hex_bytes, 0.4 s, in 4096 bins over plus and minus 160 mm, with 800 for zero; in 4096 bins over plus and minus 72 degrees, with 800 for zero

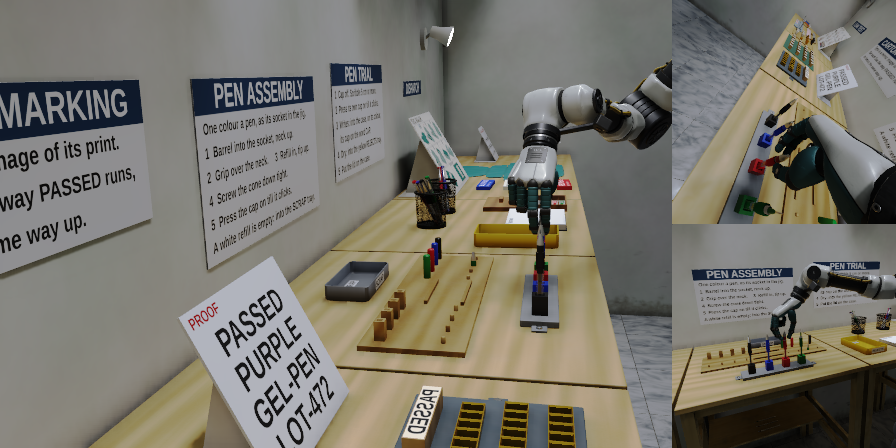R 349 264 1207, -1 100 1, -44 0 -90, 15, tips 15 32 124, 24 61 125, 7 62 125, -10 41 65, -21 39 59. Base. Camera 394, -1 20 98, 100 5 0

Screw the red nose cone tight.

7FE8077FE8007FF342D978008008008008008008008008008017F3801800800800800800800
